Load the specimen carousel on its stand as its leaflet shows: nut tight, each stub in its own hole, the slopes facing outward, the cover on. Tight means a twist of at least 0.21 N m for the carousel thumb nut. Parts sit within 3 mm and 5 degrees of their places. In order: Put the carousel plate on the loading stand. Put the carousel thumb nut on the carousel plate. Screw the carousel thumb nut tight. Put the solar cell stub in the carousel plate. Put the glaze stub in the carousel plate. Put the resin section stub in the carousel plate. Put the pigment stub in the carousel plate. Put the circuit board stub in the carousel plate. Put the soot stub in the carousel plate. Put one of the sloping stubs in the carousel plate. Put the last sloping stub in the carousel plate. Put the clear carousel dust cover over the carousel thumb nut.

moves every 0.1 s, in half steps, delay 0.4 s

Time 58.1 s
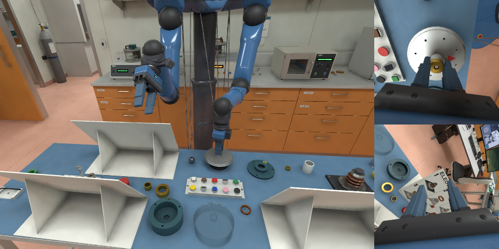C531 R463570383491560421461425447043e474597479 L531648425500600500538500593027e567596496

L500498500500590500500
L500498500500604500500
L498498499500604500500
L498498499500606500500
L498498499500606500500
L498498499500604500500
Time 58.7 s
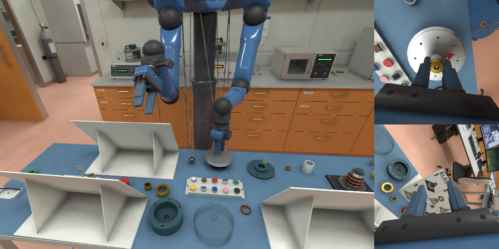C531 R463570383491560421461425447043e474597479 L531648425500600500574500568027e567596496

L498498499500606500500
L498498499500606500500
L498498499500606500500
L498498499500606500500
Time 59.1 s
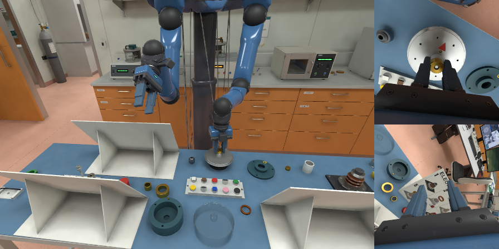C531 R463570383491560421461425447043e474597479 L531648425500600500600500493027e567596496

L498498499500604500500
L498498499500604500500
L498498499500606500500
L498498499500606500500
